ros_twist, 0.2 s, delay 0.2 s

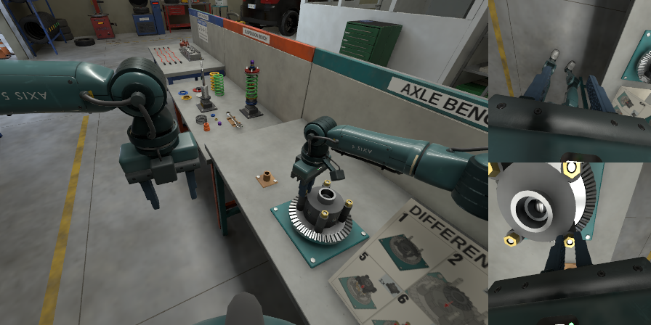R 560 -183 138, 0 0 -100, -64 77 0, 16. L 385 133 310, 0 0 -100, 36 -93 0, 58. Base. Camera 114 0 620, 77 0 -64, 0 -100 0

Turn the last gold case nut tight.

right_twist: {linear: {x: -0.001, y: -0.004, z: 0.000}, angular: {x: 0.01, y: 0.00, z: -2.11}}
right_gripper: {position: 0.000}
left_twist: {linear: {x: 0.000, y: 0.000, z: 0.000}, angular: {x: 0.00, y: 0.00, z: 0.00}}
left_gripper: {position: 0.058}
cmd_vel: {linear: {x: 0.000, y: 0.000}, angular: {z: 0.00}}
